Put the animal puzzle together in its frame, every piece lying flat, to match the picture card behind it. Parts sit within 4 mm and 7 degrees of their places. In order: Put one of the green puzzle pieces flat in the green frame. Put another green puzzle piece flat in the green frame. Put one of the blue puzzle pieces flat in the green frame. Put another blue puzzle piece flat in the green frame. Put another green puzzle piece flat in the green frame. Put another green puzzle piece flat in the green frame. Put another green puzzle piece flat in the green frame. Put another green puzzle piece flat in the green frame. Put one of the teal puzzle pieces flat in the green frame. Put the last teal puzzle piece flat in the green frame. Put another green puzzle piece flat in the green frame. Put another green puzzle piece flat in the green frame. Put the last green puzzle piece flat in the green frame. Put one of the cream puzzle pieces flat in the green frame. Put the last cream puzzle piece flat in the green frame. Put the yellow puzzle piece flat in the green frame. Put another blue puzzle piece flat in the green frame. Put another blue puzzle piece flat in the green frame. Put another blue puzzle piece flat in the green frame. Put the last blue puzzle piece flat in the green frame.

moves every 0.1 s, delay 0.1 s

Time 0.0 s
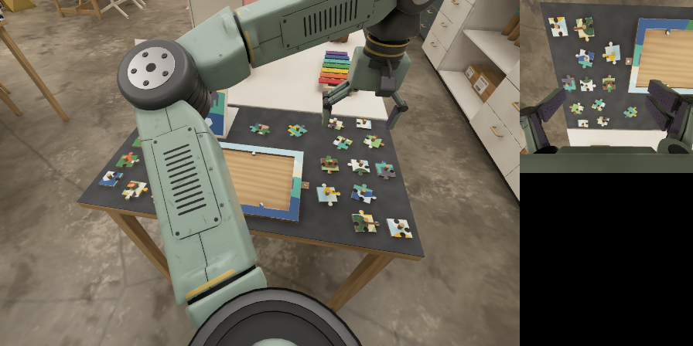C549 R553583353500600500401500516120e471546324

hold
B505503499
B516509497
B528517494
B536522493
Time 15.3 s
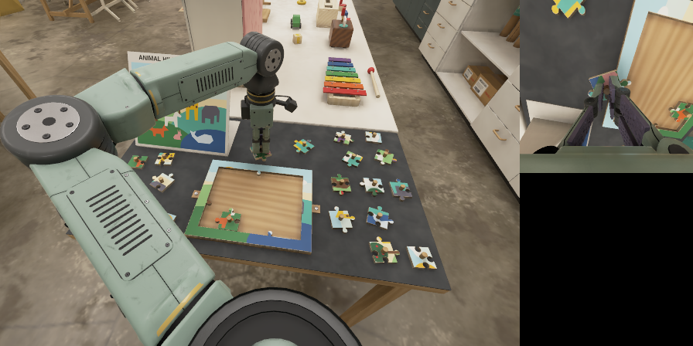C549 R502616369500600501489501401008e438556305

R496500467499539500500
R495500466499539500500
R495500465499540500500
R496500466499540500500
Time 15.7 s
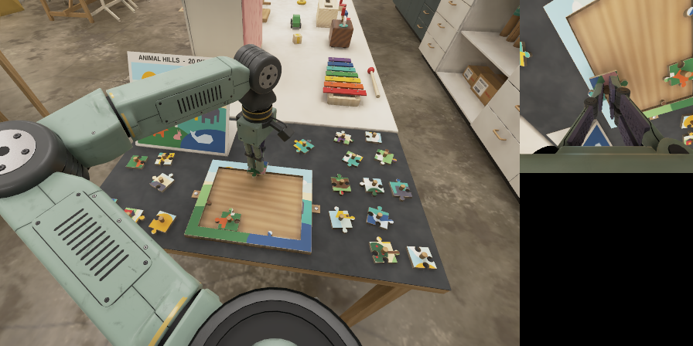C549 R500616356500600501440501420008e432558298

R496501467499538500500
R495501467499538500500
R496500467499538500500
R496500466499539500500
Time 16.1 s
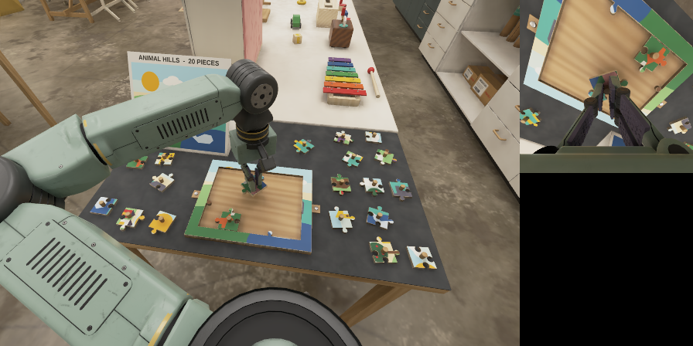C549 R498616341500600501405501468008e425562289

R495501467499538501500
R496503467499538500500
R497505471499533500500
R497507477499526500500
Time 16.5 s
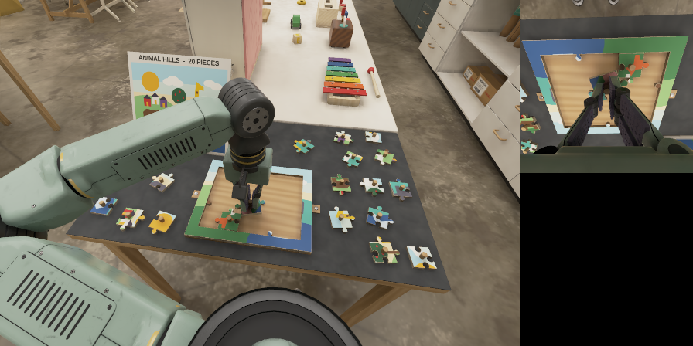C549 R496617326500600501403500525008e420568280

R498510486499517500500
R499511493500509500500
R500510498
R500509499
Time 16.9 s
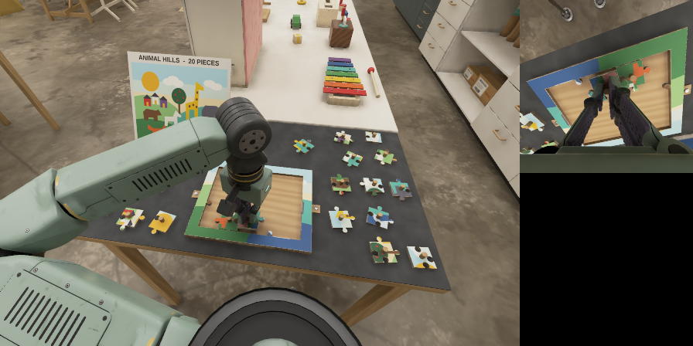C549 R495621321500600500411500545008e418574276

R500506500
hold
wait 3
R500501501
R500502501
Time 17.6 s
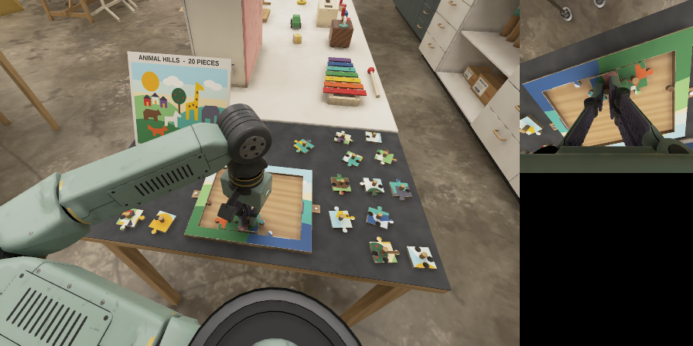C549 R495623321500600500411500545008e418575276

R500504500
R500505500
R500505500
R500505500
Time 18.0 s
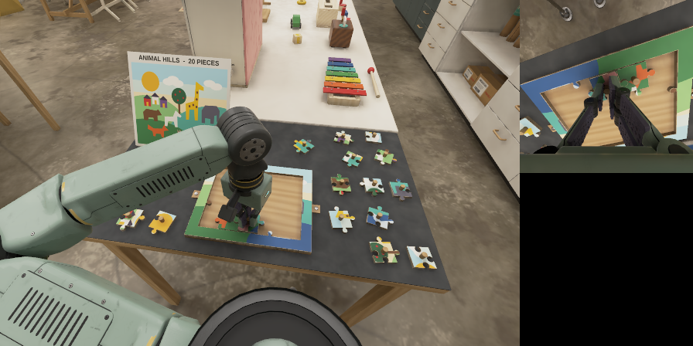C549 R495625321500600500411500545008e418576276

hold
R500501500
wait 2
R500500500500500500518
hold
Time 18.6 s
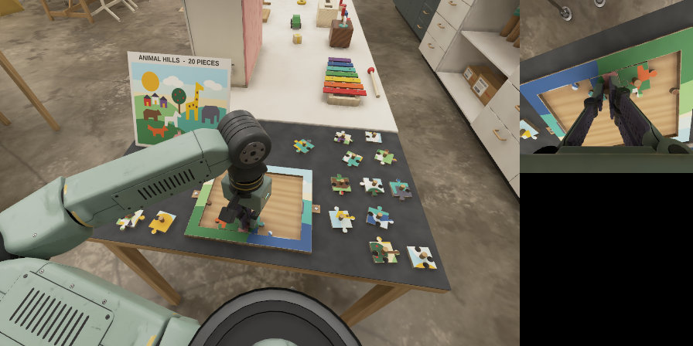C549 R495626321500600500411500545008e418576276

hold
hold
hold
hold
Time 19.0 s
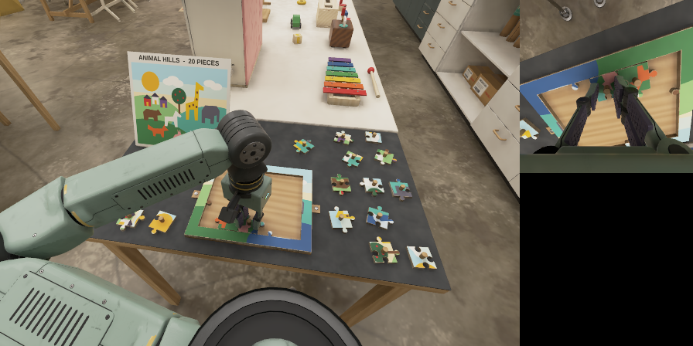C549 R495626321500600500411500545026e418576276

R500497500
R501492500
R502486500
R505482501
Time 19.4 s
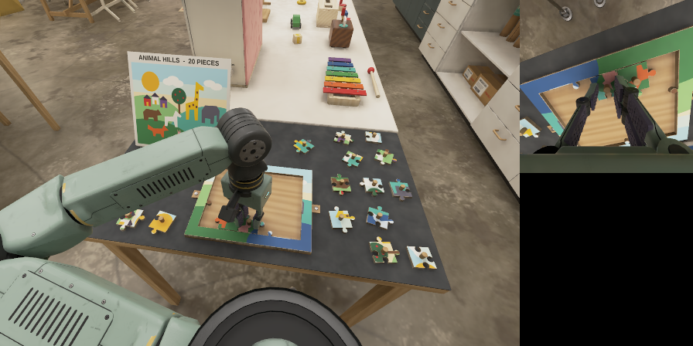C549 R496625321500600500411500545026e418575276

R515483501
R529485502
R544490503
R555496504
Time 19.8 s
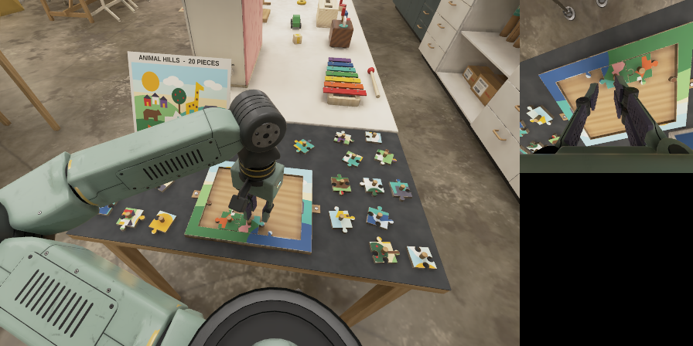C549 R503617322500600500411500545026e422570284

R563500504
R564501504
R564500504
R564500504
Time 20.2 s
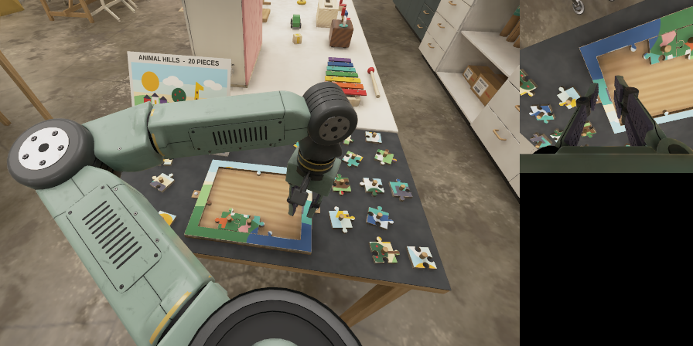C549 R529616323499600500411499545026e440562309

R564501504
R563502504
R559504504
R550506504
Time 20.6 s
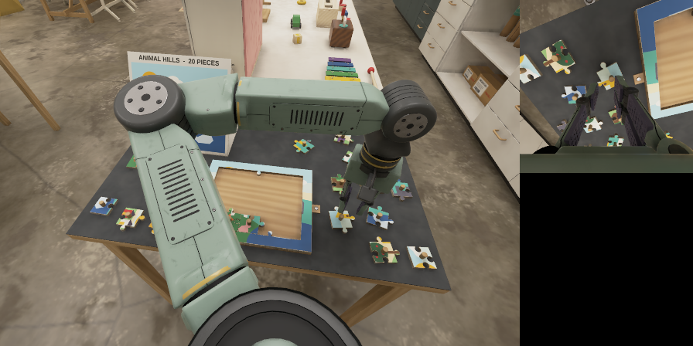C549 R557616325499600500411499545026e467558327

R536506503
R520505502
R508504501
hold
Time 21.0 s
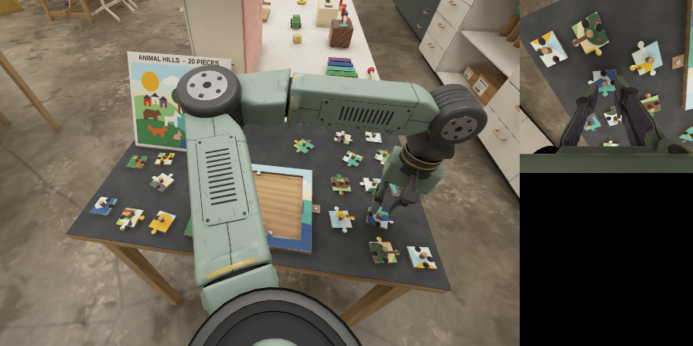C549 R573619325499600500411500545026e484558333

hold
hold
hold
hold
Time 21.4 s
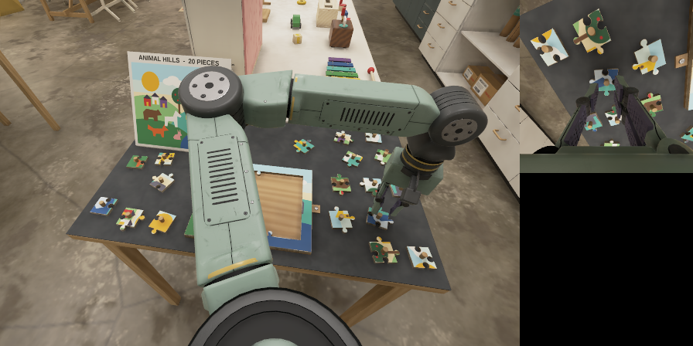C549 R574619326500600500411500545026e484558333

R500506501
R501512501
R501515500
R500516500
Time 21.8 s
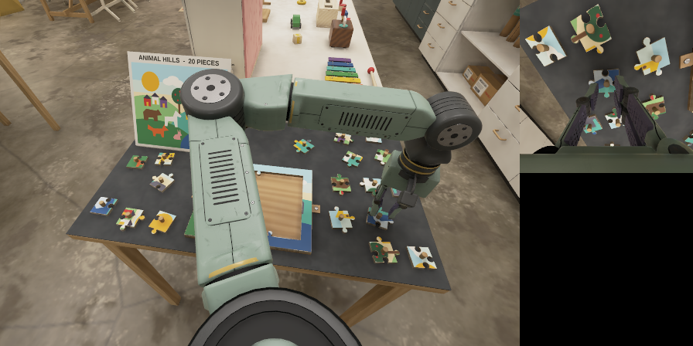C549 R574623326500600500411500545026e484560333

R500513500
R500509500
R500504500
hold
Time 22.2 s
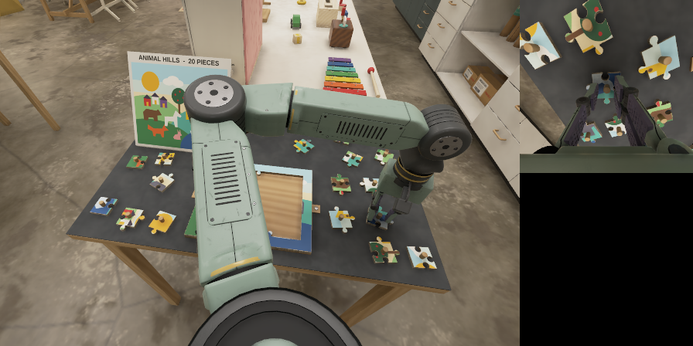C549 R574628326500600500411500545026e484562334

hold
R500500500500500500474
hold
hold
hold
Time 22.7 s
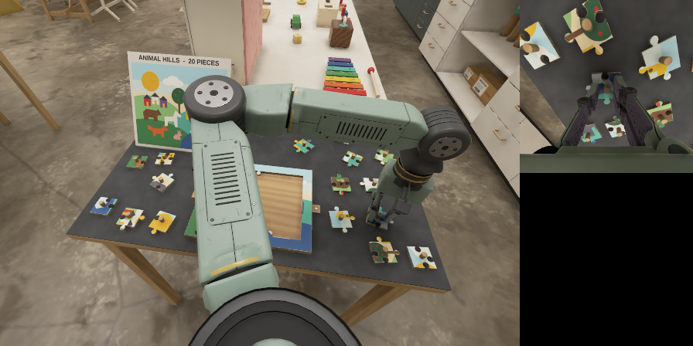C549 R574628326500600500411500545020e484562334

hold
hold
hold
hold
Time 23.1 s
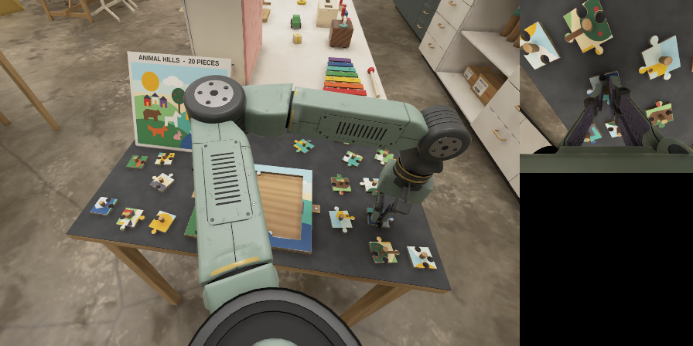C549 R574628326500600500411500545008e484562334

R500497500
R500491500
R498485500
R495482500
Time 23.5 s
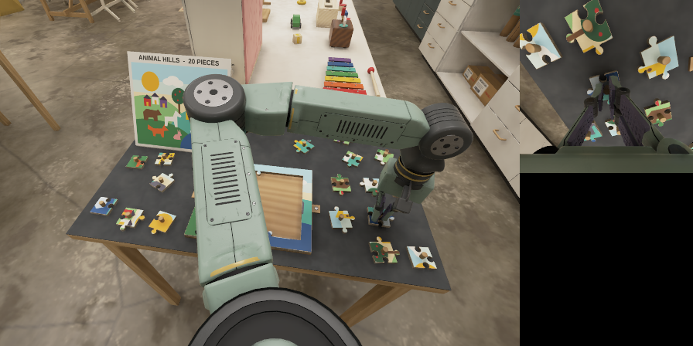C549 R574626326500600500411500545008e484562333

R487481498500498500500
R475483497500497501500
R463488496499496501500
R454493496499495500500
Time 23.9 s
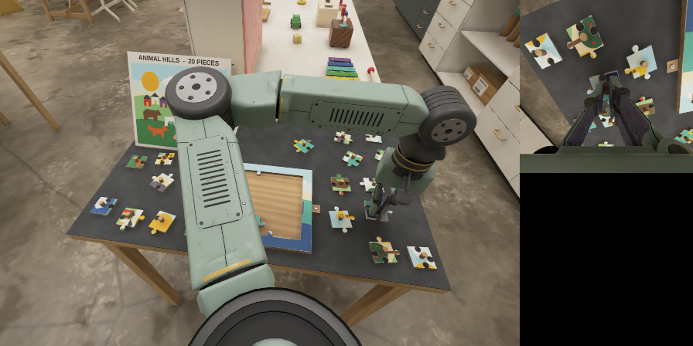C549 R568618325500600501410500543008e478558331

R448497495500494500500
R445499494500494501500e447500470
R445500494499494501500e448501465
R445500495499494501500
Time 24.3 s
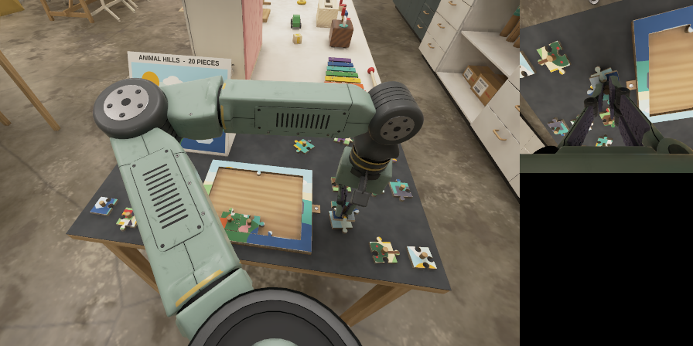C549 R546616323501600501406500535008e455558320

R445501495499494501500
R445502494499494501500
R450504494500495500500
R458506496500495500500
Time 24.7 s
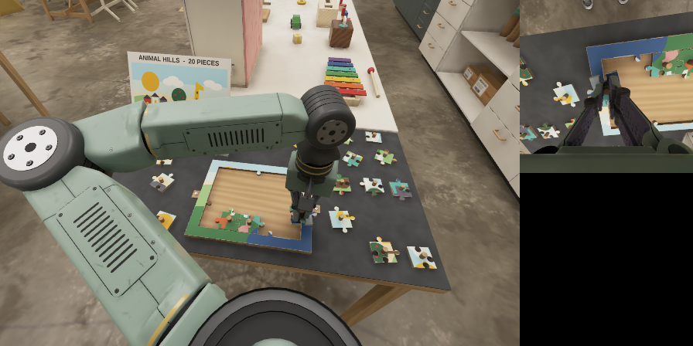C549 R522616321500600500404500526008e434561301

R470509498500496501500
R483511498
R493511499
R498510500
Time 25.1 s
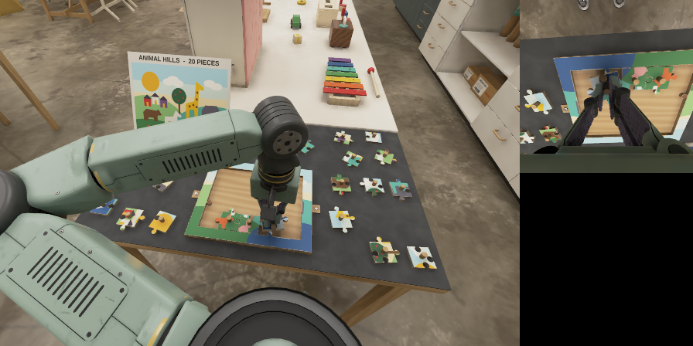C549 R508620319500600500402500521008e424566288

R500507500
R500503500
R500501500
hold
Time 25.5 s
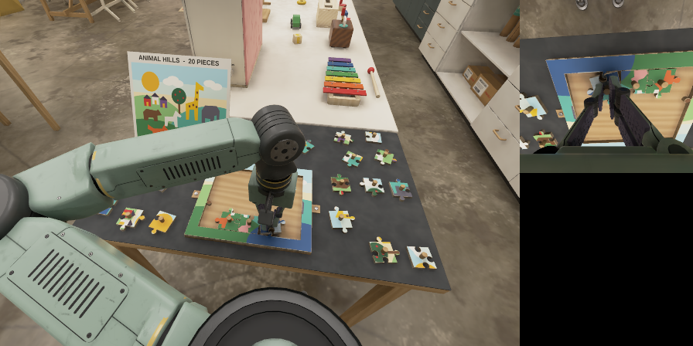C549 R508623319500600500402500521008e423568287

hold
hold
R500500500500504500500
R500500500500508500500
R500500500500509500500
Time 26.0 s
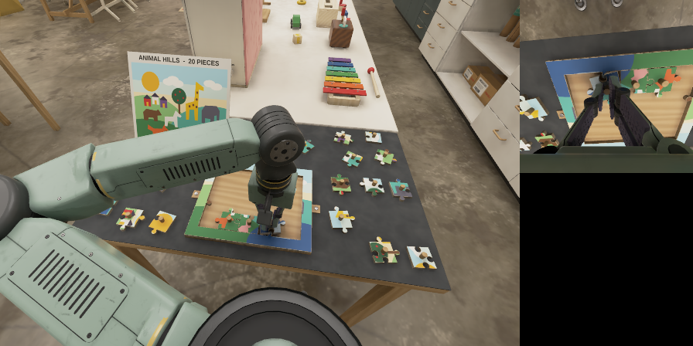C549 R508623319500600500403500525008e423568287

R500500500500509500500
R500501500500509500500
R500502500500509500500
R500504500
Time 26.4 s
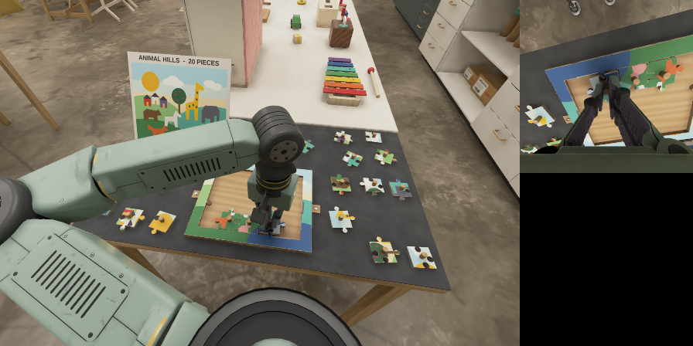C549 R508624319500600500408500539008e423570287

R500505500
R500506500
R500506500
R500505500
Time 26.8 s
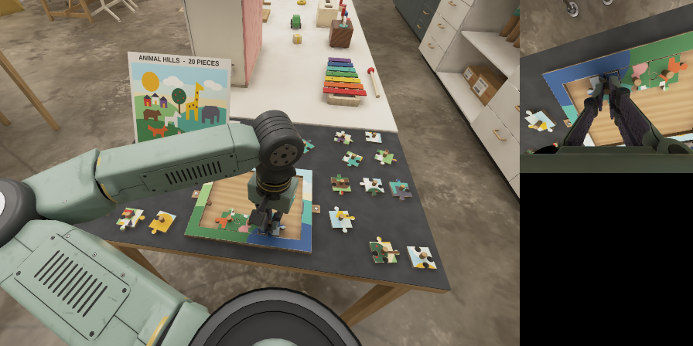C549 R508626319500600500409500541008e423571288

hold
hold
R500500500499501500518
hold
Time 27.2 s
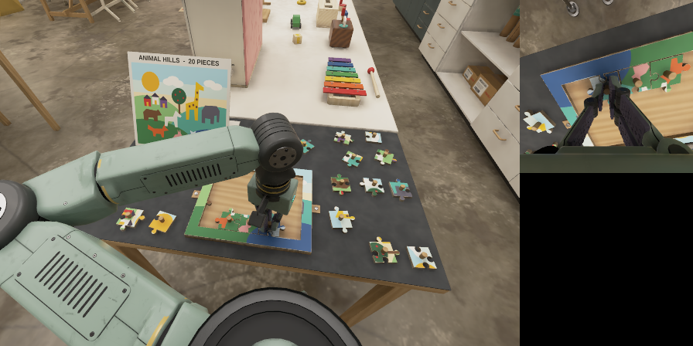C549 R508626319500600500409500541008e423572288

R500500500500500500500
hold
hold
hold
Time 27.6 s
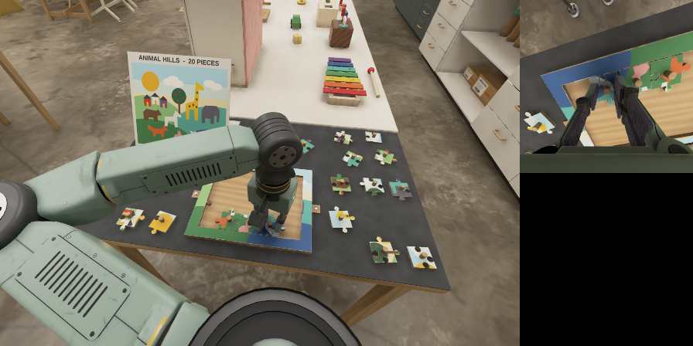C549 R508626319500600500409500542026e423572288

R500499500
R500494500
R500489500
R497484500500499500500
R491482501500497500500
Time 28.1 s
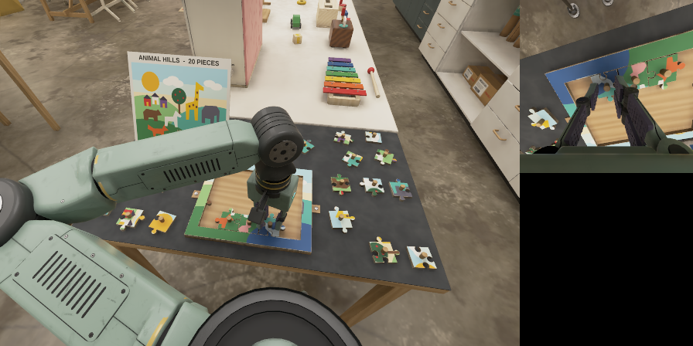C549 R507623319500600500409500542026e423570287

R478484504500493500500
R464487506500489500500
R451493507500486500500
R441498508500483500500
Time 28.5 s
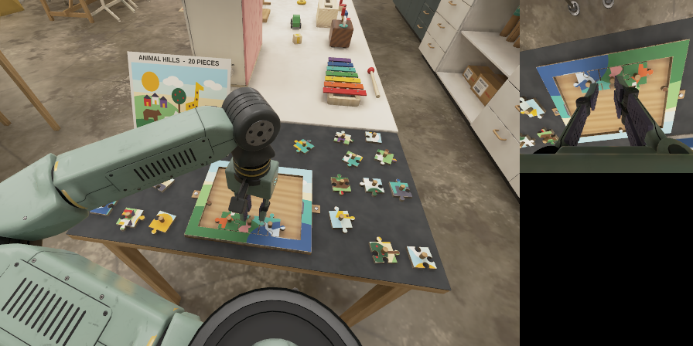C549 R495616321500600500404500530026e419569278

R437500509500481501500e490492447
R436500510500480501500e495483451
R435500510500481501500e497491459
R435500509500481501500
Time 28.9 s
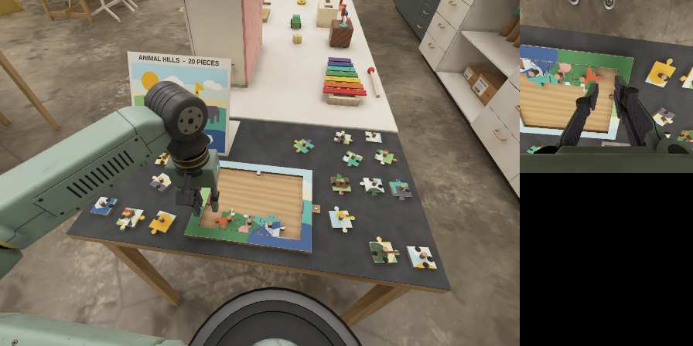C549 R468616326501600500400501501026e414567256

R436500509500481501500
R437500510500481501500
R437500510500481501500
R437501510500481501500
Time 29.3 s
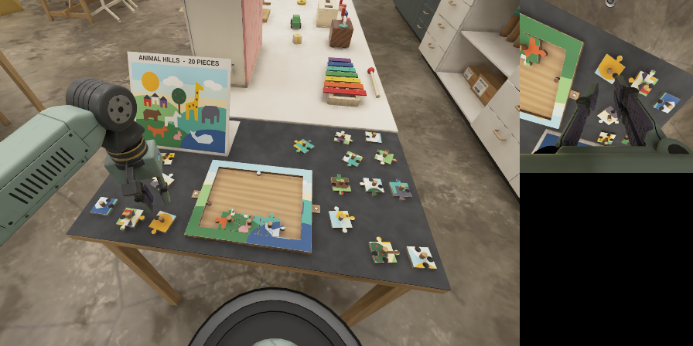C549 R440616330501600500404501472026e414568245

R437502510500481501500
R439503510500482501500
R446505509500484501500
R458506507501487502500
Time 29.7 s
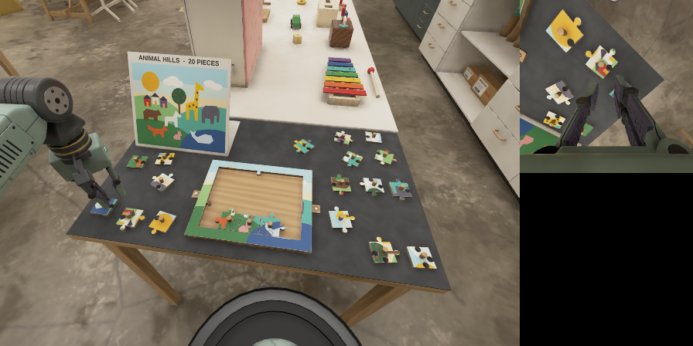C549 R412617334501600499415501447026e414569244

R474506505501492502500
R487504503500496501500
R496502502500499501500
hold
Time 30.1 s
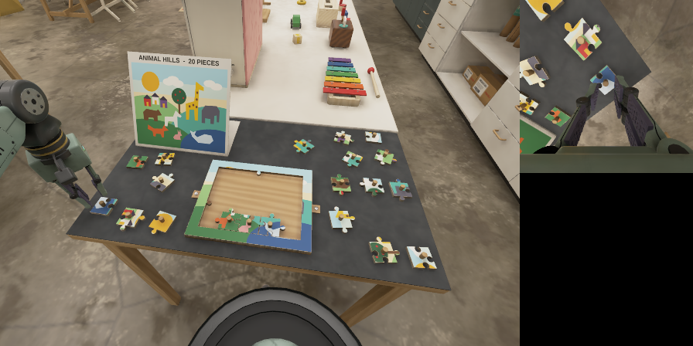C549 R402619335501600499422500438026e414569247

R500501501
hold
hold
hold
R501505501
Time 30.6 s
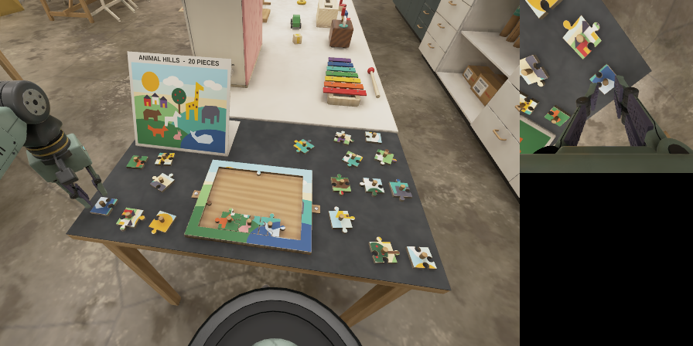C549 R402619336500600500422500438026e414569247

R502512501
R502516501
R501517501
R500513500
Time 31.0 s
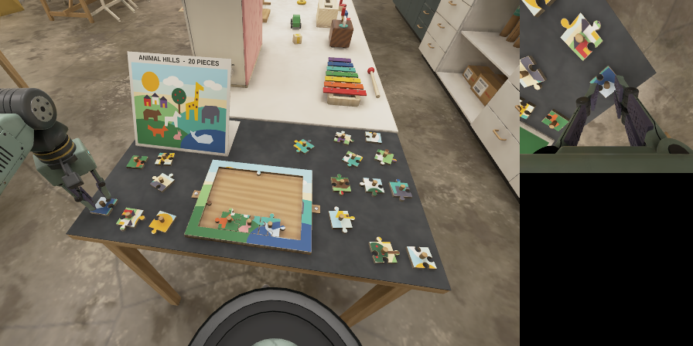C549 R403624336500600500422500438026e413572247

R500508500500500500474
R500504500
hold
hold
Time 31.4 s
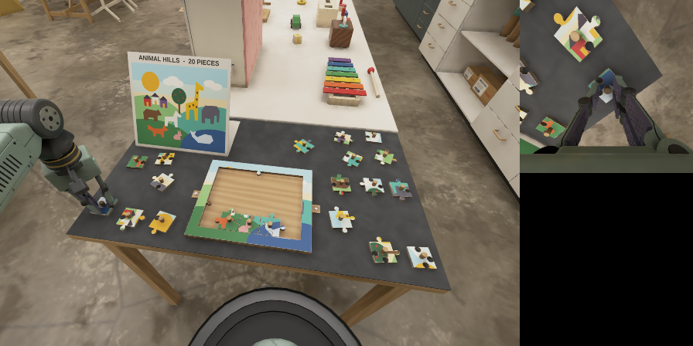C549 R403628336500600500422500438018e413574247

hold
hold
R500499500
R500494500
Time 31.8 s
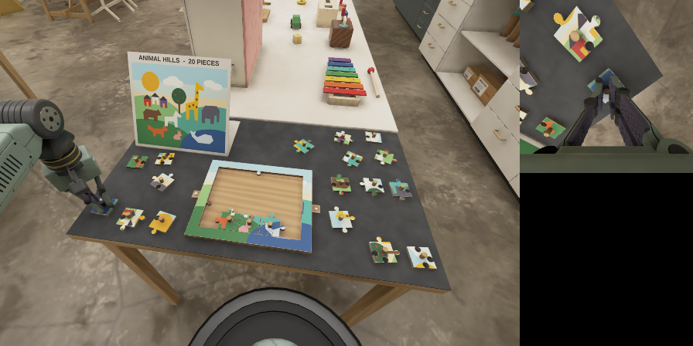C549 R403628336500600500422500438008e413574247

R500488500
R503483499500499500500
R509481499500496500500
R521482497500491500500
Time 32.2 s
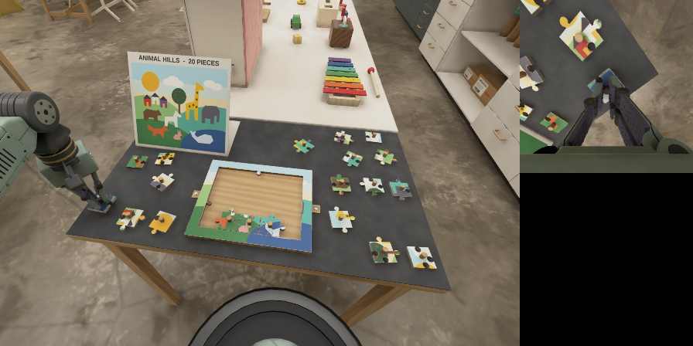C549 R403623336500600500422500438008e414571247

R535485495500486500500
R549490493500481500500
R557495491500478499500
R560499491500476499500
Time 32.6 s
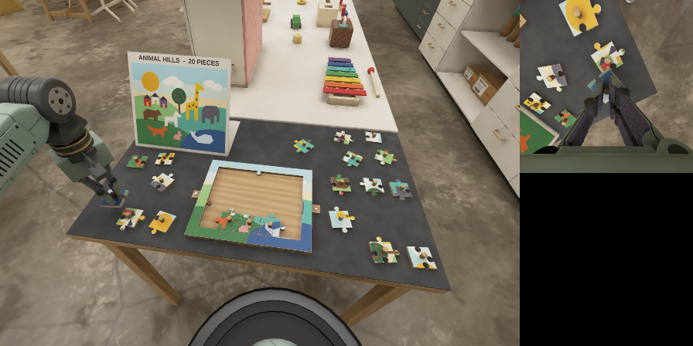C549 R418617334499600500436500423008e414567244

R562500491500476499500
R563500491499476499500
R562500491499475498500
R562500491500475498500
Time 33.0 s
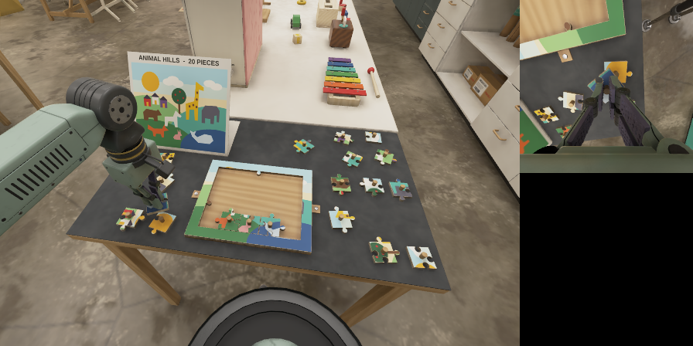C549 R445616329499600500468500405008e415562245

R563500491500475499500
R563500491500476499500
R564500491500475499500
R562500491500475499500e511482538
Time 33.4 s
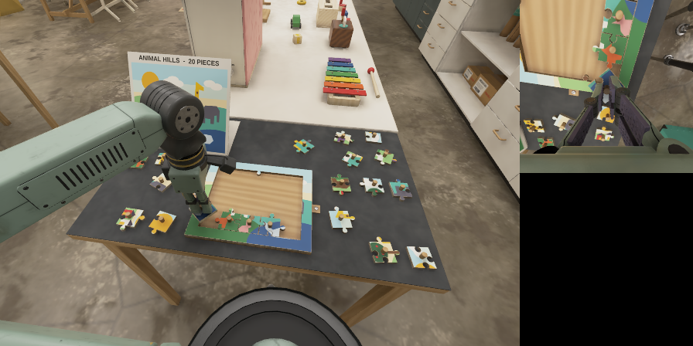C549 R472616325499600500506500400008e417555254

R563500491500476499500e511492546
R562501492500476499500e514496552
R560502492500476499500e519499556
R553505493500479499500e521501552
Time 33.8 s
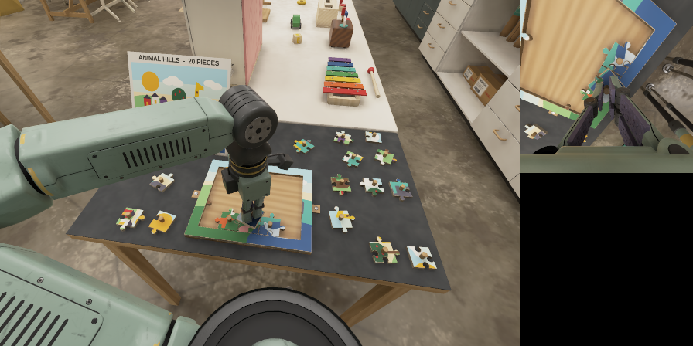C549 R503617320499600500546500411008e426548281

R543507494500484499500e520508545
R528509497500490499500e513510531
R514511499500495499500
R505511499
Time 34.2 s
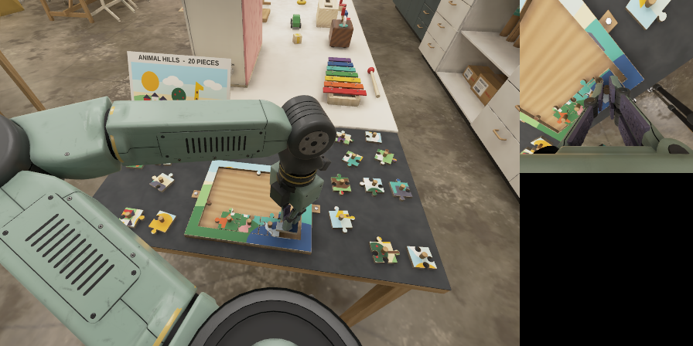C549 R518619318499600500563500422008e432550294

R501508500
R500505500
hold
hold
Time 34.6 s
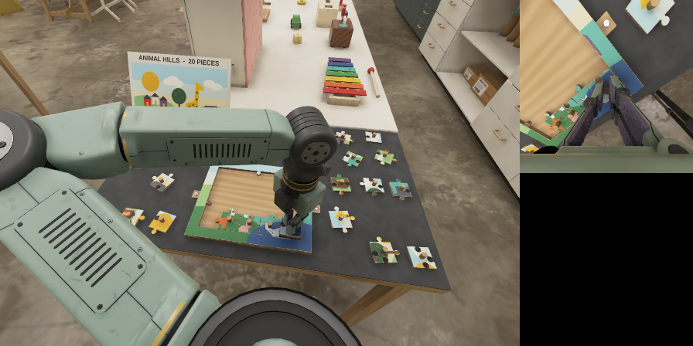C549 R519623318500600499564500423008e432552295

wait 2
R500501501500499500500
R500502501500498500500
R500504500
R500506500
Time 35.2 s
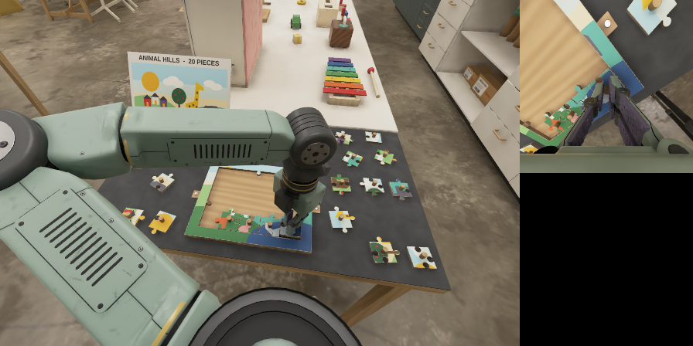C549 R519624318500600500565500424008e432552296

R500506500
R500506500
hold
hold
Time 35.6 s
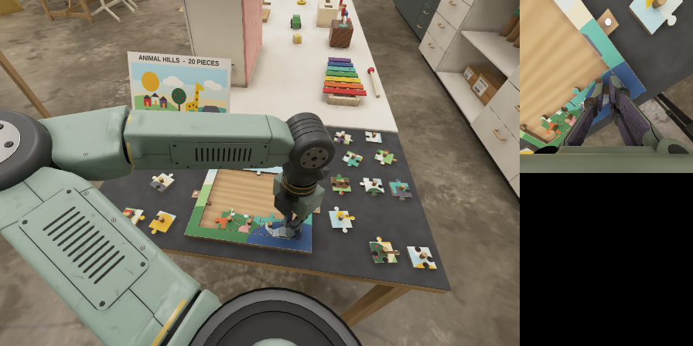C549 R519626318500600500565500424008e433553296

hold
R500501500500500500518
hold
hold
hold
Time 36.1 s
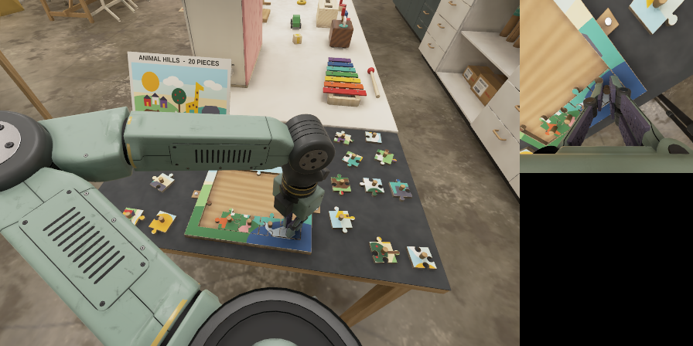C549 R519627318500600500565500424012e432553296

hold
hold
R500496500
R500491500
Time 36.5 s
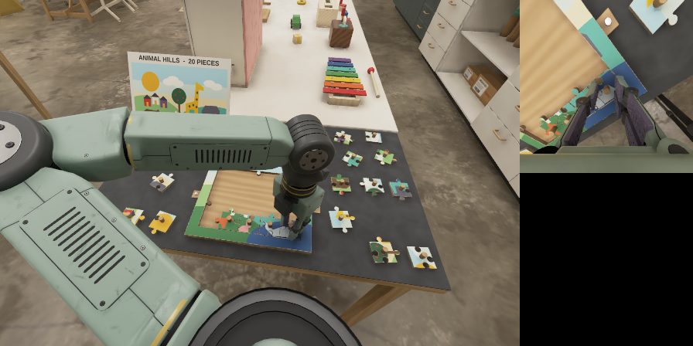C549 R519627318500600500565500424026e432553296

R501486501500499500500
R504482504500497500500
R511482511500493500500e510493510
R522485521500487500500e519504527
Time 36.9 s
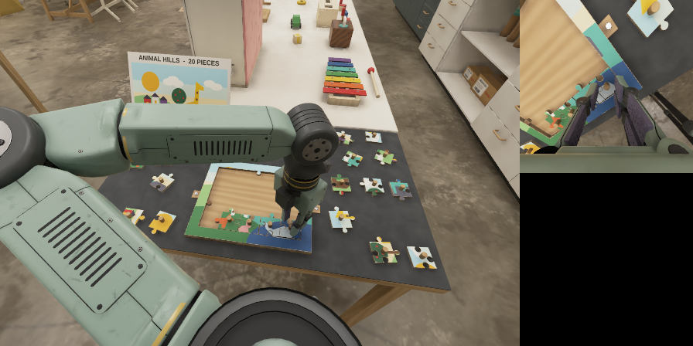C549 R520621319500600500567500426026e433550296

R534490531500480500500e530502538
R542497538500475500500e542492540
R546500542501473500500e546502542
R547502543501472500500e547512541
